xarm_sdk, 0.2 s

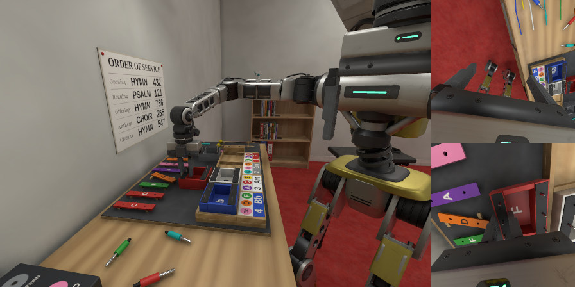R 479 -380 49, -1 0 -100, -73 68 0, 22. L 436 140 284, 0 0 -100, 26 -97 0, 110. Base. Camera 732 220 351, -51 -81 -29, -84 54 -3
right.set_servo_cartesian([479.2, -379.8, 48.5, 179.7, -0.3, -133.0])
right.set_gripper_position(173)
left.set_servo_cartesian([435.9, 140.0, 284.4, -179.9, 0.1, 14.8])
left.set_gripper_position(850)
base.move(0.0, 0.0, 0.0)

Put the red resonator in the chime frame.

right.set_servo_cartesian([478.9, -380.0, 63.6, 179.7, -0.3, -133.0])
right.set_gripper_position(2)
base.move(-0.1, 0.0, 0.0)
